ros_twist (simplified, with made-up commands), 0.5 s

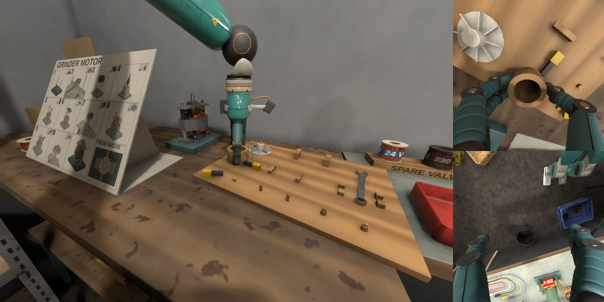R 304 -357 195, 0 0 -100, 0 100 0, 126, tips 0 -75 146, 12 74 147, -12 74 147. L 467 312 34, 1 0 -100, -78 -63 -1, 46, tips 0 32 145, 12 -32 146, -12 -32 146. Base. Head 44 23. Camera 174 65 198, 66 65 -38, 70 -71 0

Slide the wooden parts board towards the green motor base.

right_twist: {linear: {x: 0.000, y: 0.000, z: 0.000}, angular: {x: 0.00, y: 0.00, z: 0.00}}
right_gripper: {position: 0.126}
right_thumb: {thumb_x: 0.000, thumb_y: 0.000, thumb_z: 0.000}
right_index: {index_x: 0.000, index_y: 0.000, index_z: 0.000}
right_middle: {middle_x: 0.000, middle_y: 0.000, middle_z: 0.000}
left_twist: {linear: {x: -0.017, y: 0.037, z: 0.000}, angular: {x: 0.00, y: 0.00, z: 0.07}}
left_gripper: {position: 0.031}
left_thumb: {thumb_x: 0.000, thumb_y: 0.000, thumb_z: 0.000}
left_index: {index_x: 0.000, index_y: 0.000, index_z: 0.000}
left_middle: {middle_x: 0.000, middle_y: 0.000, middle_z: 0.000}
cmd_vel: {linear: {x: 0.000, y: 0.000}, angular: {z: 0.000}}
head: {pan: 0.00, tilt: 0.00}
